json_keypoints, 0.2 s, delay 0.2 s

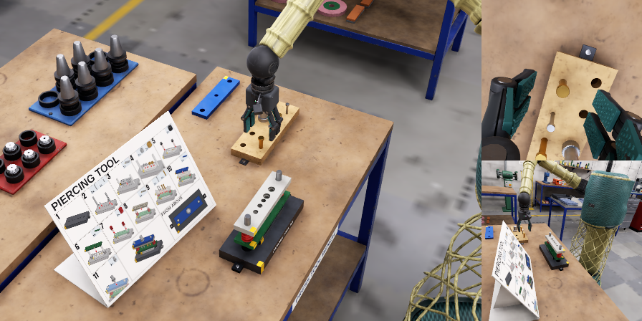R 750 -231 100, -1 0 -100, 93 -38 -1, 69. Base. Camera 651 1275 1387, 8 -73 -68, -99 -10 0
{"arm": {"points": [750.6, -230.8, 220.4, 708.3, -213.8, 100.7, 790.8, -247.4, 100.0]}, "base": [0.0, 0.0, 0.000]}

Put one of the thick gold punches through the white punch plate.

{"arm": {"points": [750.4, -228.7, 198.1, 708.5, -212.5, 78.3, 790.9, -246.0, 78.0]}, "base": [-0.2, 0.0, -0.001]}
